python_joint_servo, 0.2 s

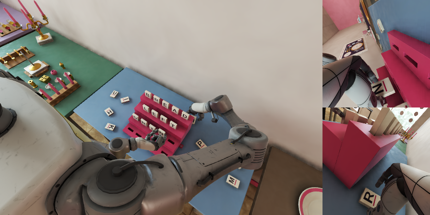R joints 59 44 -96 55 -35 53 70, 618 -199 37, -1 2 -100, -19 98 2, 36, tips 13 15 134, 16 86 136, 7 47 80, -11 43 71. L joints -3 14 -70 102 -75 -32 2, 381 -114 116, 97 -1 -25, 0 100 -5, 23, tips 14 -23 134, 16 -75 135, 7 -48 68, -11 -46 60. Torso joints 811. Base. Camera 133 -308 852, 44 33 -83, 58 -81 -2
right.servo_j([1.033, 0.760, -1.682, 0.961, -0.616, 0.920, 1.226])
right.gripper.move(0.036)
right.move_thumb(0.013, 0.015, 0.134)
right.move_index(0.016, 0.086, 0.136)
right.move_middle(0.007, 0.047, 0.080)
right.move_ring(-0.011, 0.043, 0.071)
left.servo_j([-0.060, 0.249, -1.230, 1.775, -1.316, -0.559, 0.029])
left.gripper.move(0.023)
left.move_thumb(0.014, -0.023, 0.134)
left.move_index(0.016, -0.075, 0.135)
left.move_middle(0.007, -0.048, 0.068)
left.move_ring(-0.011, -0.046, 0.060)
torso.move(0.811)
base.move(0.000, 0.000, 0.000)

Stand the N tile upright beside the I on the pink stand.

right.move_index(0.016, 0.087, 0.136)
left.servo_j([-0.060, 0.253, -1.228, 1.778, -1.315, -0.558, 0.030])
left.gripper.move(0.007)
left.move_thumb(0.014, -0.030, 0.133)
left.move_index(0.017, -0.067, 0.134)
